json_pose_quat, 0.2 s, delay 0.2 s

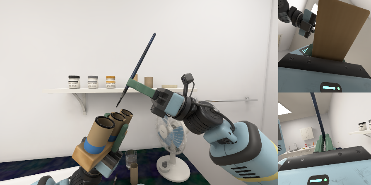R 502 19 1315, 1 90 45, 100 -1 -1, 8. L 501 66 1207, -1 -45 89, 29 85 43, 50. Base. Head 0 4. Camera 227 0 1310, 100 0 -7, 0 -100 0
{"right": {"position": [0.502, 0.019, 1.315], "rotation": [0.601, -0.376, -0.368, -0.602], "gripper": 0.008}, "left": {"position": [0.501, 0.066, 1.207], "rotation": [0.962, 0.230, 0.030, -0.144], "gripper": 0.050}, "base": [0.000, 0.000, 0.000], "head": [0.001, 0.069]}

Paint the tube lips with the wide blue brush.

{"right": {"position": [0.494, 0.030, 1.297], "rotation": [0.606, -0.368, -0.360, -0.606], "gripper": 0.000}, "left": {"position": [0.501, 0.066, 1.208], "rotation": [0.962, 0.231, 0.030, -0.144], "gripper": 0.040}}
